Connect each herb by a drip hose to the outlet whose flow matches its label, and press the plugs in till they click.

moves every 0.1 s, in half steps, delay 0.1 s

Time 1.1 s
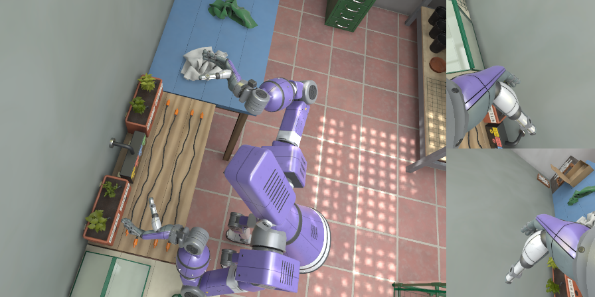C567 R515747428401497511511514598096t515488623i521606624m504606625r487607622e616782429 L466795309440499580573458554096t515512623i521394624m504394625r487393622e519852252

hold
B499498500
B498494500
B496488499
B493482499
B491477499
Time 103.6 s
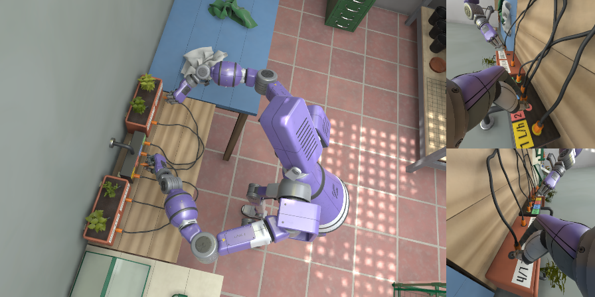C567 R480867462425564516479500402003t516534624i516559625m507545562r490543556e591824467 L463867376425564515480500402003t518466625i516441626m507455563r490457556e525813282

R494520501500500496500 L495518503501512497500e486460521
R489526501500500496500 L497526511501518497500e477426546
R488526504500500496500 L490520503499516498500t499486496e477404564
R488518504498500496500 L483510493498508501500i502513496e486424555
R492508502 L481502490t499484495i502515495
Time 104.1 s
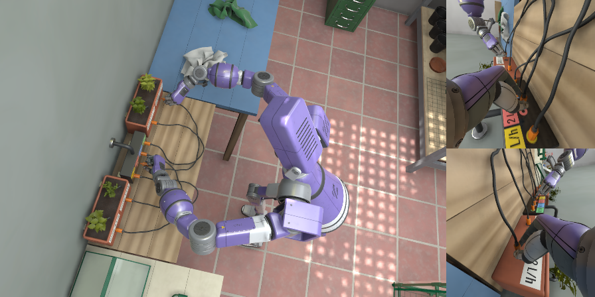C567 R478872462427567515479500402003t516534624i516559625m507545562r490543556e586826463 L461871377428565524469500405003t517466625i516441626m507455563r490457556e521797293

R492502502 L489504497t500485495
R489500501 L492500502t500488496i502513496
L492500502
R494500501 Lt500487496
L494500501t500485496i503516495
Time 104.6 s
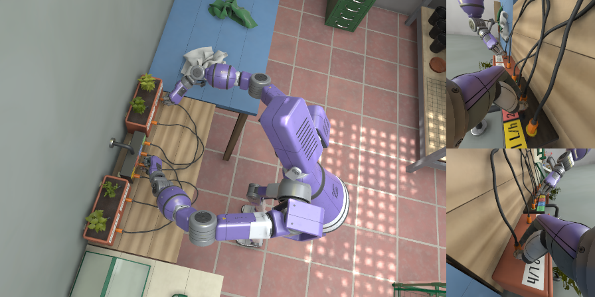C567 R476873463427567515479500402003t516534624i516559625m507545562r490543556e583826462 L459871377428565524469500405003t517466625i515440626m507455563r490457556e521794297

Lt499483495i503518494
Lt499481494i503520493
Lt499479492i503521491
Lt499477491i504523490
hold
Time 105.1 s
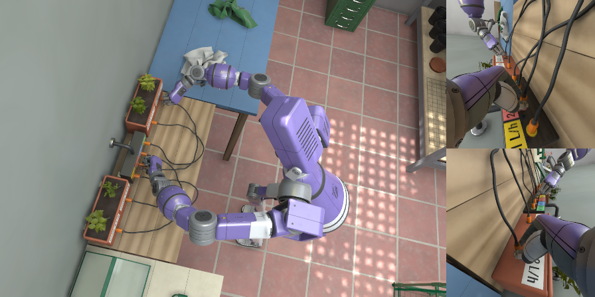C567 R476872463427567515479500402003t516534624i516559625m507545562r490543556e583826462 L459871377428565524469500405002t517465625i516441626m507455563r490457556e521793297

Li503523491
R498502501 Lt502478492
Lt508482493i494520491
Lt512491498i491514494
Lt509495499i490507497
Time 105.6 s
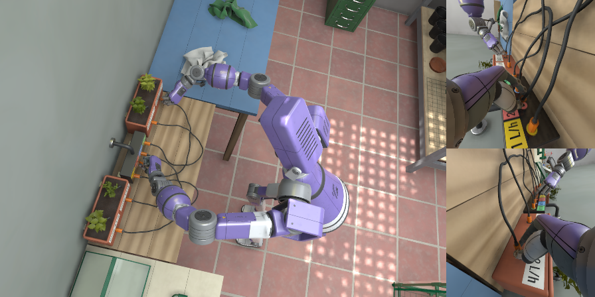C567 R476873463427567515479500402003t516534624i516559625m507545562r490543556e583826462 L458871377428565524469500405000t507460622i525444626m507455563r490457556e521793298

hold
Lt508487497i498513495
Lt506484495i501516494
Lt502481494i502519493
Lt501479492i503521492
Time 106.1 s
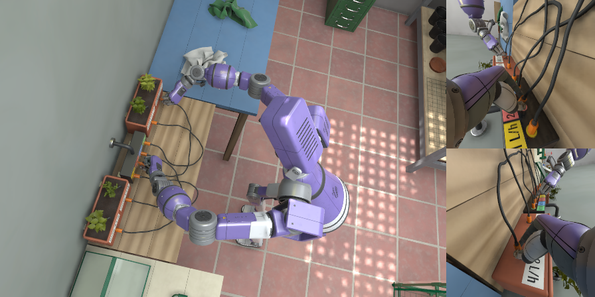C567 R476873463427567515479500402003t516534624i516559625m507545562r490543556e583826462 L459872377428565524468500405002t510465624i517441626m507455563r490457556e521794297

Rt501524490i504477490 Lt502473489i503527488
R496502502t502526489i505475489 L491500500t503469487i504530485
R495500503 L489498501i504530485
R493496504 L488496499t510471488i502527486e498500505
R490496507 L490496498t520482495i502518491e499500503
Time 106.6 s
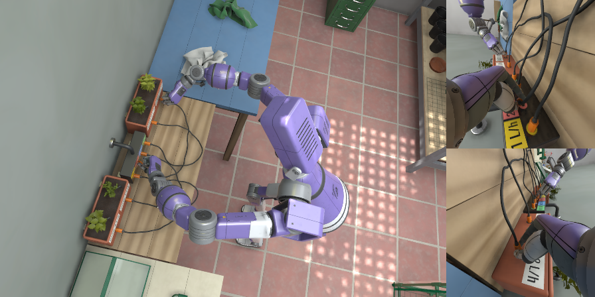C567 R476872463428567515480500402002t516535623i516559625m507545562r490543556e582826462 L458871377428565524469500405000t500447616i519462618m507455562r490457556e521793298

R489500510 L489500497t516502504i499495503r500499499e501500502
R489502510 L491504500t508504503i498490506m500501500e500504504
R489504508 L495508503t507516507i496479510m500502505r500502505
R488506507 L496506505t507511506i497485509m499502512r500503511
R487502505 L496502505t506504503i498491505m499501509r500503509
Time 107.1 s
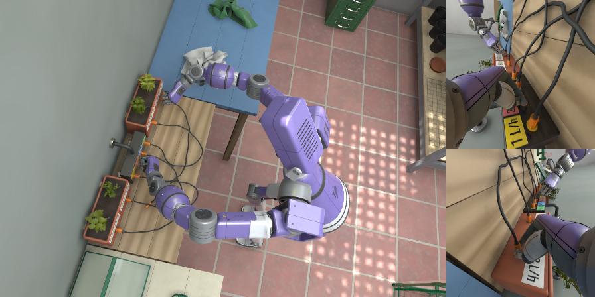C567 R475873463428567514480500402002t516536623i516560625m507545562r490543556e581826460 L456871376428565524469500405000t509449620i519461620m507456567r490459560e521794299

R488498504 Lt508493497i501503498m500500503r500500502
R490496507 L497498499t509485493i502511493m500500497r500500497
L496498497t507493497i501503499
Lt506503502i500493504m500500497r500500497
Lt505508504i499487505m500500497r500500497
